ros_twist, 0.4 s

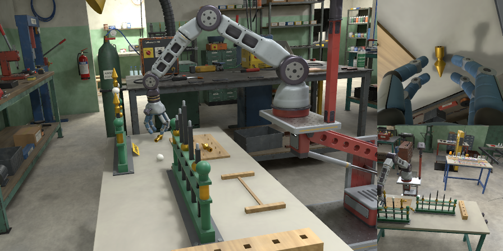R 871 -211 54, -7 -9 -99, 82 -58 0, 40, tips 18 -28 147, 18 28 146, -18 28 147, -18 -28 146. Base. Camera 1035 1384 505, -19 -95 -26, -98 21 -5

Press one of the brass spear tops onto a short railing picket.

twist: {linear: {x: 0.001, y: -0.002, z: -0.072}, angular: {x: 0.00, y: 0.00, z: 0.00}}
gripper: {position: 0.040}
thumb: {thumb_x: 0.000, thumb_y: 0.000, thumb_z: 0.000}
index: {index_x: 0.000, index_y: 0.000, index_z: 0.000}
middle: {middle_x: 0.000, middle_y: 0.000, middle_z: 0.000}
ring: {ring_x: 0.000, ring_y: 0.000, ring_z: 0.000}
cmd_vel: {linear: {x: 0.000, y: 0.000}, angular: {z: 0.000}}
